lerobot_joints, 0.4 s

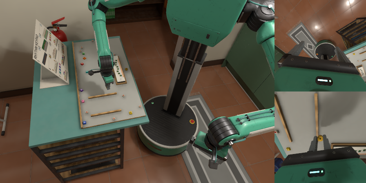R joints 8 63 -49 110 -133 67 -101, 384 -395 85, 0 0 -100, -58 -81 0, 20. L joints 57 41 -61 93 66 -95 44, 629 245 303, 0 1 -100, 0 -100 -1, 110. Torso joints 888. Base. Camera 1039 115 1063, -57 -26 -78, -48 87 6
{"right_j1.pos": 8.5, "right_j2.pos": 63.1, "right_j3.pos": -49.4, "right_j4.pos": 109.6, "right_j5.pos": -133.1, "right_j6.pos": 66.7, "right_j7.pos": -101.2, "right_grip.pos": 18, "left_j1.pos": 56.6, "left_j2.pos": 41.5, "left_j3.pos": -61.3, "left_j4.pos": 93.1, "left_j5.pos": 65.7, "left_j6.pos": -95.4, "left_j7.pos": 44.0, "left_grip.pos": 100, "t1.pos": 887.9, "forward.pos": 0.0, "left.pos": 0.0, "turn_left.pos": 0.0}

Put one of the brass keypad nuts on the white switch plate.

{"right_j1.pos": 3.6, "right_j2.pos": 70.0, "right_j3.pos": -57.0, "right_j4.pos": 118.7, "right_j5.pos": -140.7, "right_j6.pos": 60.3, "right_j7.pos": -120.3, "right_grip.pos": 10, "left_j1.pos": 56.7, "left_j2.pos": 41.4, "left_j3.pos": -61.3, "left_j4.pos": 93.1, "left_j5.pos": 65.6, "left_j6.pos": -95.3, "left_j7.pos": 44.0, "left_grip.pos": 100, "t1.pos": 887.9, "forward.pos": 0.0, "left.pos": 0.0, "turn_left.pos": 0.0}
